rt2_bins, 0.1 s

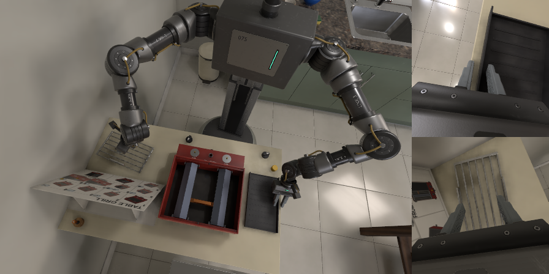R 573 -455 124, -2 -50 -87, -100 4 0, 65. L 564 335 22, 60 9 -80, 15 -99 -1, 26. Base. Camera 827 7 1027, -43 -11 -90, -33 94 5

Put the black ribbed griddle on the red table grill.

0 128 128 128 128 128 128 105 128 128 128 128 128 128 254 128 128 128
